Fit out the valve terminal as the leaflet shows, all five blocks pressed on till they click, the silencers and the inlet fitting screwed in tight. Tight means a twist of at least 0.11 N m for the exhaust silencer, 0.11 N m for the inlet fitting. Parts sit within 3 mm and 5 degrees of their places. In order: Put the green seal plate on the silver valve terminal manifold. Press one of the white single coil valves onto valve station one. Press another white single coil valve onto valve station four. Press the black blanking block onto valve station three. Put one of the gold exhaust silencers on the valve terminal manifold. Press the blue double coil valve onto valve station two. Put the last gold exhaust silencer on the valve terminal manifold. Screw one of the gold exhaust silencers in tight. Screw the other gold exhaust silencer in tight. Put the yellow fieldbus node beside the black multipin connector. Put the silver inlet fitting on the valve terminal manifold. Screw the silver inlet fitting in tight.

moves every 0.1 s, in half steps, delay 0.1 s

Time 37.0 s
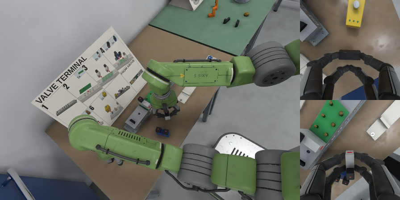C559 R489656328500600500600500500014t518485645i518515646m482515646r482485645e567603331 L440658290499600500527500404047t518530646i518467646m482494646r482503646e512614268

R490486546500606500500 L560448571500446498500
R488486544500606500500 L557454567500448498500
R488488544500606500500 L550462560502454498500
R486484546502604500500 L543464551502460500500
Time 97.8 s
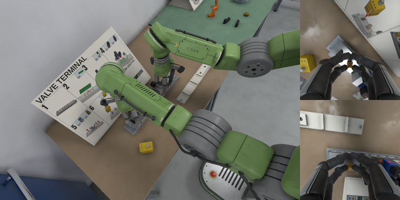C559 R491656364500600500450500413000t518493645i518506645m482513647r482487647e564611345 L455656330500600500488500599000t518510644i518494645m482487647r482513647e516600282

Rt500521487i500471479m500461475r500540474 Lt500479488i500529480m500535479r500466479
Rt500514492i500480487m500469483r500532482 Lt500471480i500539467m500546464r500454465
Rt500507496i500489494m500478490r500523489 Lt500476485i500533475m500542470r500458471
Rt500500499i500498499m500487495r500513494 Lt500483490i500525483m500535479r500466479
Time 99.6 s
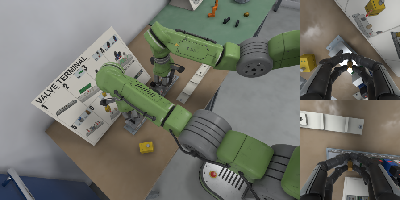C559 R491656364500600500450500413000t518492643i518506644m482513647r482487647e564611345 L454656329500600500488500599000t518507642i518496642m482488646r482512646e516600282

Rt500513493i500481489m500473486r500527486 Lt500505502i500494503
Rt500527484i500464474m500458472r500543471 Lt500495498i500507497m500515494r500485494
Rt500529480i500462467m500452462r500549461 Lt500479489i500528482m500533481r500467481
Rt500521487i500471479m500459472r500542471 Lt500469479i500540466m500546464r500455465
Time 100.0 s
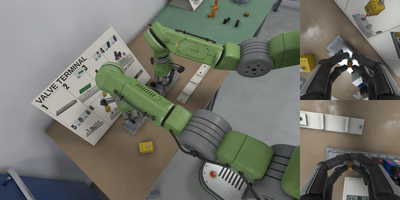C559 R491656364500600500450500413000t518494642i518504642m482512647r482488647e564611345 L454656329500600500488500599003t518511644i518492645m482487647r482513647e516599282

Rt500514492i500479486m500466480r500535479 Lt500476484i500532474m500542469r500458470
Rt500508495i500486492m500473486r500528485 Lt500482489i500526481m500536477r500464477
R502498500500498500500t500505497i500490495m500477489r500524488 Lt500487492i500520487m500531482r500469482
R502498500500496500500t500494501i500503501m500489495r500512495 L502498498500496500500t500500498i500503497m500516492r500484492
R505500505500462500500t500486503i500515505m500501499r500500499 L505498493500462500500t500513503i500486504m500501499r500500499
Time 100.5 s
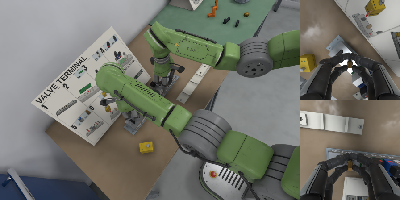C559 R491656364500600500450500413000t518494642i518505642m482512647r482488647e564611345 L454656329500600500488500599000t518506642i518496642m482488646r482512646e516600282

R506500511500416500500t500484503i500518505m500504500r500497499 L506498487498416500500t500516504i500481506m500496501r500504501
R504500518500386500500t500490503i500514504 L510498485498384500500t500512504i500484505
R502498518500376500500t500498501i500505501m500503500r500498499 L512498484500376500500t500504502i500493502m500497501
R498498518500376500500t500502501i500499500m500501500r500499500 L517500488500376500500t500499501i500500499m500499500
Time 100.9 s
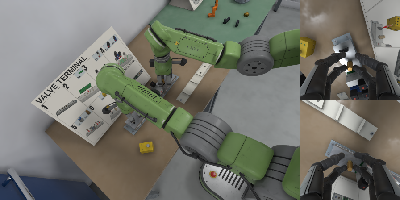C559 R492656366500600500497500400025t518479645i518520647m482515647r482485647e565610345 L455656327500600500442500582024t518521645i518481647m482485647r482515647e517602281

R494498517500376500500t500503501r500500501 L521500491500376500500t500497501i500502500
R492498513500376500500i500497500m500499500 L522498495500376500500i500502500
R487498512500376502500t500502500r500501500 L522498499500376500500t500498500i500502500
R485498508500374502500t500502500 L521498503500376498500i500502500
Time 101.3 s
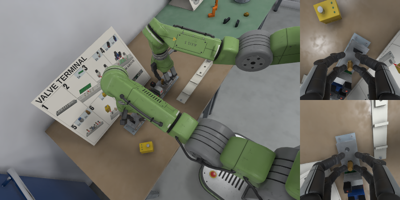C559 R491656369501600500567499426023t518481646i518520647m482516647r482484647e563606347 L458656326500600500402500519023t518519647i518481647m482484647r482516647e519608279

R484498504500376502500i500498500 L519500508500378498500t500499500
R490498501500410502500i500499499 L513500506500410500500t500499500i500502500
R498498500502458502500t500501500i500499499 L506498503500458500500t500499500
L504498501500490500500t500499500
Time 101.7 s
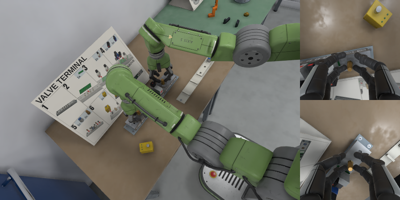C559 R487656371500600500600500508018t518483647i518517647m482516647r482485647e561602348 L462656327500600500425500434019t518517647i518483647m482485646r482516647e521612279

Ri500499500 Lt500499500
R502498500t500501500 Lt500499500i500501500
Rm500499500r500501500 Lt500499500i500502500m500501500r500498500
Rt500505500i500495500m500495500r500505500 Lt500495500i500506500m500504500r500494500
Ri500495500 Li500506500m500504500
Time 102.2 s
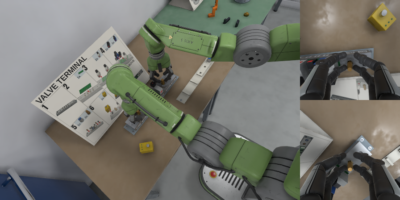C559 R487656371500600501599500512016t518484646i518516647m482515647r482485647e561602348 L462656327500600501428500431016t518516647i518484647m482485646r482516647e521612279

Rt500505500i500495500m500498500r500501500 Lt500495500i500506499m500502500r500499499
Rt500505500i500495500m500500499r500500499 Lt500495500i500506500m500499500
Rt500505500i500495500m500500499r500500499 Lt500495500i500506500
Rt500505500i500495500 Lt500495500i500505500
